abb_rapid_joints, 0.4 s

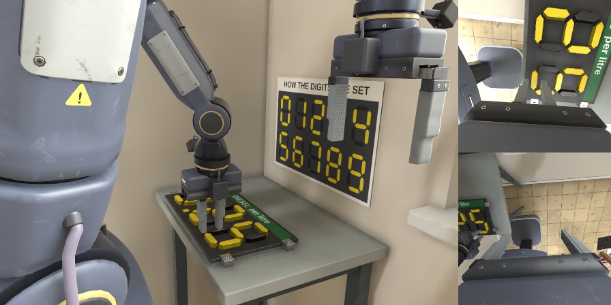R joints -24 14 -5 91 -18 83 22, 422 -170 277, 0 0 -100, 0 -100 0, 110. L joints -51 33 -36 126 -10 34 116, 339 132 50, 1 10 -100, 100 -2 1, 24. Torso joints 536. Base. Camera 102 -439 360, 42 87 -25, 90 -44 0
T_ROB_R: MoveAbsJ [-23.6,13.6,-5.4,90.6,-17.9,82.8,21.6], vmax, fine, tool0;
T_ROB_R: g_MoveTo 110.0;
T_ROB_L: MoveAbsJ [-50.9,33.2,-36.2,126.4,-10.2,33.8,115.7], vmax, fine, tool0;
T_ROB_L: g_MoveTo 24.3;
Set_torso [536.0];
Set_base [0.0,0.0,0.0];

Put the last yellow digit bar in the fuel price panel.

T_ROB_L: MoveAbsJ [-60.5,20.1,-40.7,121.4,-14.1,52.5,118.9], vmax, fine, tool0;
T_ROB_L: g_MoveTo 69.9;
Set_base [0.0,0.3,0.0];
